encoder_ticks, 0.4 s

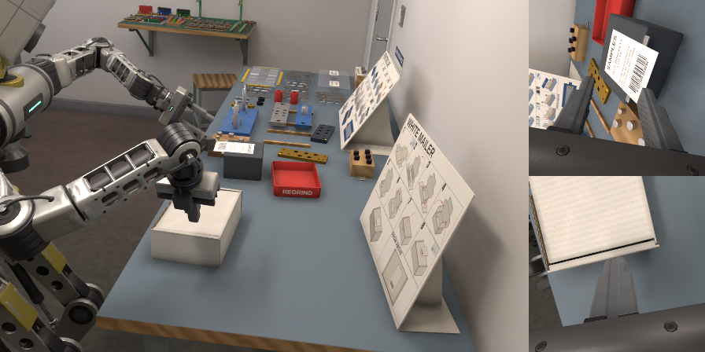R joints 71 52 -50 87 95 -96 -45, 503 -251 134, 9 43 -90, 98 -21 0, 0. L joints 102 77 -108 135 28 -55 -13, 487 266 137, 88 -6 -48, -48 3 -88, 44. Torso joints 356. Base. Camera 586 -1201 677, 5 90 -43, 100 -2 7
2859,2635,1483,3033,3134,951,1538,0,3203,2926,823,3582,2366,1418,1898,44,356,0,0,2048

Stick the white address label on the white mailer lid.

2859,2635,1483,3033,3134,951,1537,0,3054,2906,790,3552,2025,1447,2105,44,356,0,0,2048
